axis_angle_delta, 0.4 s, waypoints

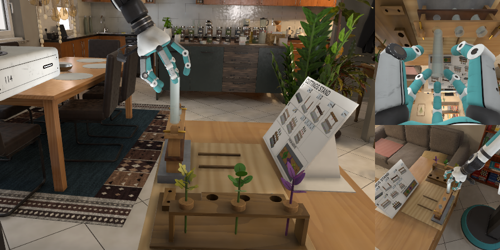R 476 234 309, 50 0 -87, 70 58 41, 61, tips 0 -55 147, 52 -17 147, 12 16 148, -24 33 146, -18 -7 148. Base. Camera 527 -672 475, -1 95 -32, 100 1 2

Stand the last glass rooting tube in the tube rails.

position: 0.1 -0.1 -0.7; rotation: -0.93 -0.38 -0.01 1.0; gripper: 4.7; thumb: 0.0 0.0 0.0; index: 0.0 0.0 0.0; middle: -1.1 -0.9 -0.7; ring: 0.0 0.0 0.0; little: 1.2 0.7 -0.7
base: 0.0 0.0 0.0
